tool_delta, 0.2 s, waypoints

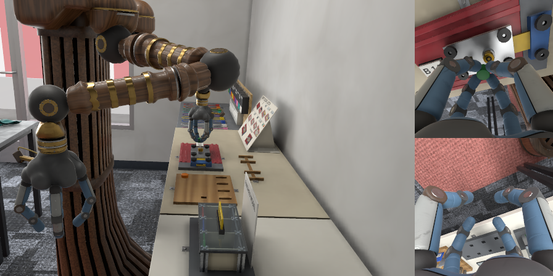R -326 446 728, 0 100 0, 93 0 37, 60, tips 0 -40 179, 40 0 179, 0 40 179, -40 0 179. L -9 533 1746, 0 100 0, 50 0 -87, 21, tips 0 18 178, 20 0 178, 0 -22 178, -20 0 178. Base. Camera 644, 2 29 96, 100 -5 0

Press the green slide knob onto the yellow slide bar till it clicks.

R500500500500500500499t500500500i500500501m500500501r500500501 L516476508501500497485t500492496i488500494m500512494r513500494 B500500500
